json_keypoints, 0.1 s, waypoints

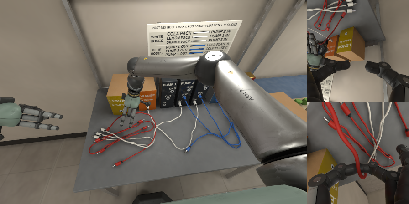R 574 68 157, -9 24 -97, -95 26 15, 0, tips 0 -7 127, 23 78 145, 0 3 129, -23 86 142. L 491 390 333, 55 -39 -74, 57 82 0, 25, tips 0 22 129, 23 -101 130, 0 -21 130, -23 -101 131. Base. Camera 133 -7 739, 66 -9 -75, -13 -99 0
{"right": {"points": [584.7, 39.2, 273.3, 583.9, 65.4, 155.8, 564.8, 70.6, 158.8], "thumb": [0.0, -7.3, 127.4], "index": [23.0, 77.5, 145.1], "middle": [0.0, 3.0, 129.2], "ring": [-23.0, 86.5, 141.7]}, "left": {"points": [425.9, 436.8, 422.0, 504.5, 408.8, 332.9, 478.5, 371.8, 333.1], "thumb": [0.0, 22.1, 128.7], "index": [23.0, -101.2, 130.5], "middle": [0.0, -20.8, 130.3], "ring": [-23.0, -101.0, 130.7]}, "base": [0.0, 0.0, 0.000]}

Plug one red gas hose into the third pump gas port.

{"right": {"points": [578.7, 22.0, 239.9, 581.1, 51.0, 123.0, 561.8, 55.7, 125.5], "thumb": [0.0, 11.1, 113.5], "index": [23.0, 77.6, 145.0], "middle": [0.0, -24.2, 104.3], "ring": [-23.0, 88.5, 140.2]}, "left": {"points": [426.3, 436.6, 422.0, 504.9, 409.2, 332.6, 478.8, 371.7, 332.8], "thumb": [0.0, 22.9, 128.9], "index": [23.0, -102.4, 129.4], "middle": [0.0, -21.2, 130.5], "ring": [-23.0, -103.6, 128.2]}, "base": [-0.1, 0.9, 0.000]}
